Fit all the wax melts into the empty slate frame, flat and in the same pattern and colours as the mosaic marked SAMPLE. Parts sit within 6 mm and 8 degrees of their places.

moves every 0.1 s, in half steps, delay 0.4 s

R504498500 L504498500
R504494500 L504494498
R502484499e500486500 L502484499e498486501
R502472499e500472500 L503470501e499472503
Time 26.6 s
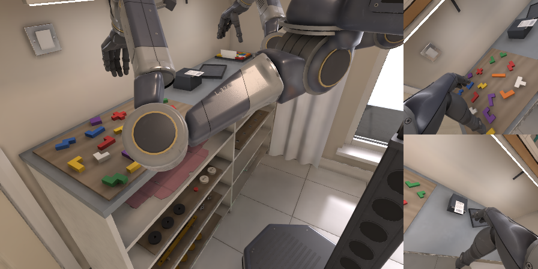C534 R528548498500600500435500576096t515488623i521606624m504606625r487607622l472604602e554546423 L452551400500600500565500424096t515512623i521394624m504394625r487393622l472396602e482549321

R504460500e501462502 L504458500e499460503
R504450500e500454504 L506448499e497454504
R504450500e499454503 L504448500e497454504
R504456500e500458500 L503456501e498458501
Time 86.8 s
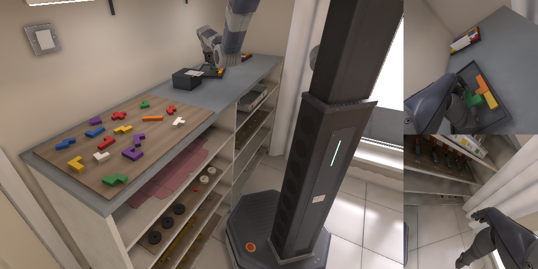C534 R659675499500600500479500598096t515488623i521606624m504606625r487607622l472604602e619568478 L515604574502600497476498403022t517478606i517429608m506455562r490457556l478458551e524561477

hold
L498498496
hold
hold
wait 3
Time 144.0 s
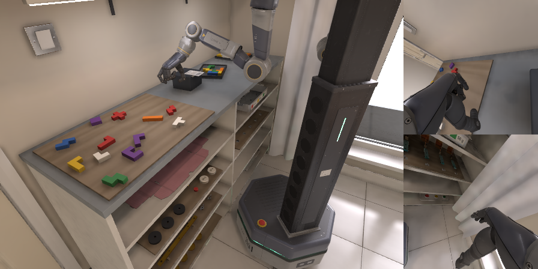C534 R680675531500600500479500598096t515488623i521606624m504606625r487607622l472604602e640568510 L464595493501600491596501527031t516485608i516421608m506457574r490460566l479461560e554572471

L457498398501486502500
L457498398502486504500
L457498398504486503500e447492497
L457498398503486501500
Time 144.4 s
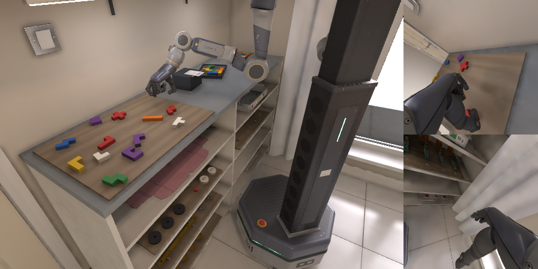C534 R680675531500600500479500598096t515488623i521606624m504606625r487607622l472604602e640568510 L455599473503600493593500536031t516485608i516421608m506457574r490460566l479461560e551572472

L456498397501486502500
L455500399501488502500
L457500398501488502500
L457500398502486504500
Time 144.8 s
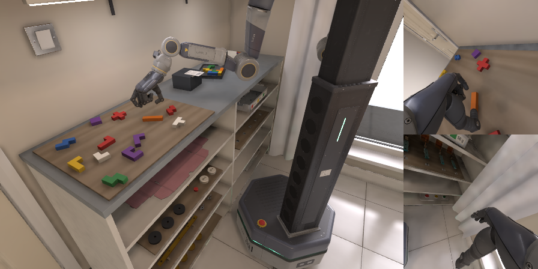C534 R680675531500600500479500598096t515488623i521606624m504606625r487607622l472604602e640568510 L444599448502600496588500547031t516485608i516421608m506457574r490460566l479461560e540571474

L458502400502486504500
L458504400501486502500
L458508400501486502500
L460512408501486502500
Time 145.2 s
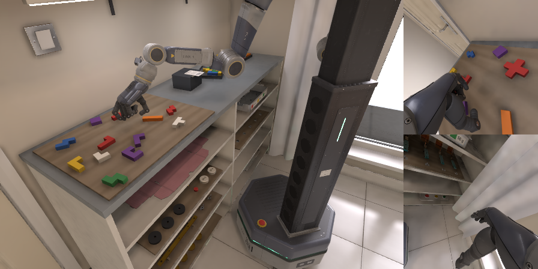C534 R680675531500600500479500598096t515488623i521606624m504606625r487607622l472604602e640568510 L434599425503600497583499555031t516485608i516421608m506457574r490460566l479461560e524566470

L467516423499488503500
L476516441499492503500
L483514461499494503500
L492508479
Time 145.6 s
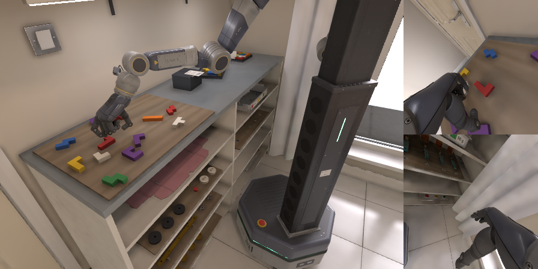C534 R680675531500600500479500598096t515488623i521606624m504606625r487607622l472604602e640568510 L424601403502600500577499564031t516485608i516421608m506457574r490460566l479461560e509556461

hold
hold
L501498502
hold
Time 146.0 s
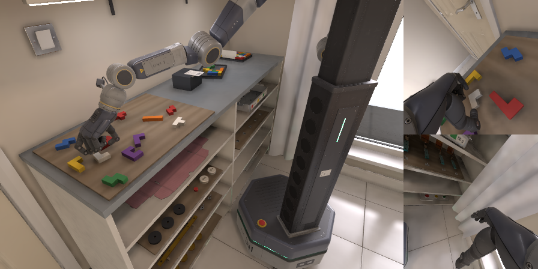C534 R680675531500600500479500598096t515488623i521606624m504606625r487607622l472604602e640568510 L418605389501600500572499569031t516485608i516421608m506457574r490460566l479461560e502546450

hold
hold
hold
hold
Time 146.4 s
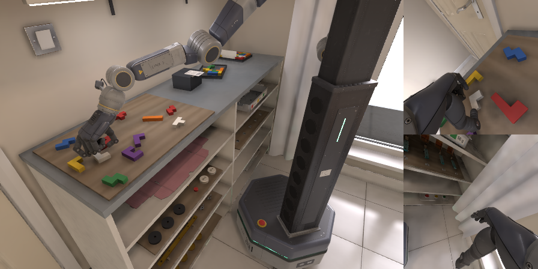C534 R680675531500600500479500598096t515488623i521606624m504606625r487607622l472604602e640568510 L418605388500600500572500569031t516485608i516421608m506457574r490460566l479461560e501546449

hold
hold
L503498501
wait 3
L505510497
L507522497
L507524497
L504520498
L502514499
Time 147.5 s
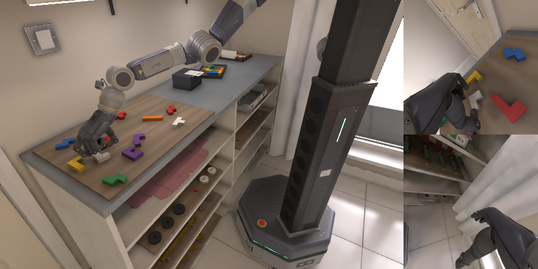C534 R680675531500600500479500598096t515488623i521606624m504606625r487607622l472604602e640568510 L418605388500600500572500569031t516485608i516421608m506457574r490460566l479461560e501546449

L502506499
L502500499
L502500499
hold
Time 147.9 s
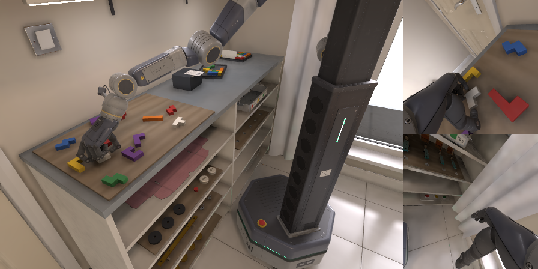C534 R680675531500600500479500598096t515488623i521606624m504606625r487607622l472604602e640568510 L419611388501600500572500569031t516485608i516421608m506457574r490460566l479461560e502546448

hold
Lt501497499i501504500
Lt501496499i501505500
hold
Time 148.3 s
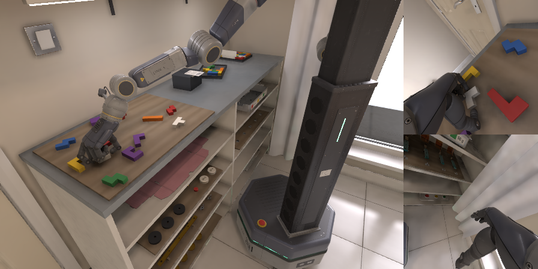C534 R680675531500600500479500598096t515488623i521606624m504606625r487607622l472604602e640568510 L419612387500600500572500569031t516485608i516421608m506457574r490460566l479461560e502546448

Lt500495499i500505499
Li500505500
Lt500497500i500505500
Lt500501500i500501500
Lt501498499i501504498m500500498r500500498l500500498
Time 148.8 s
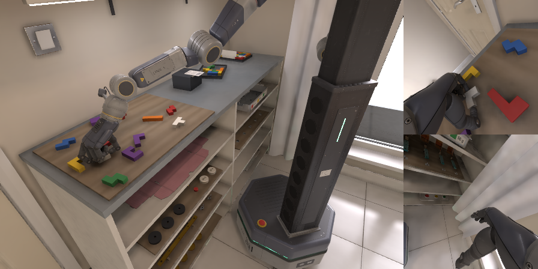C534 R680675531500600500479500598096t515488623i521606624m504606625r487607622l472604602e640568510 L419611387500600500572500569026t516481607i517426608m506457574r490460566l479461560e502546448

Lt500494498i501506497m500500497r500500497
Lt500493498i501506497m500500497l501500497
L502496499t500492498i501508498m500500497r500500497
L502484499m500500497r500500497l501499497
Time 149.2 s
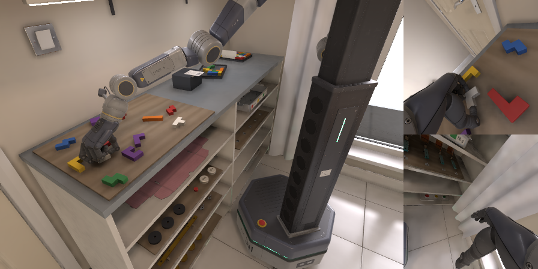C534 R680675531500600500479500598096t515488623i521606624m504606625r487607622l472604602e640568510 L419611387500600500572500569022t516480607i517429608m506457574r490460566l479461560e502546448

L503470501m500500497
L503466501m500500497r500500497l500500498
L503468501m500500497l500500498
L502480499m500500497r500499497l500500498
